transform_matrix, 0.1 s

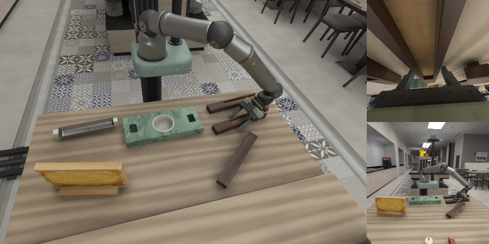R 491 338 19, 14 -69 -71, 98 20 0, 70. Camera 1010 -120 747, -60 21 -77, 24 97 8
matrix: -0.142 0.980 0.139 0.491 0.693 0.199 -0.693 0.338 -0.707 -0.002 -0.707 0.019; gripper: 0.070

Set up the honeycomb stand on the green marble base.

matrix: -0.137 0.981 0.135 0.491 0.694 0.192 -0.694 0.337 -0.707 -0.002 -0.707 0.019; gripper: 0.031
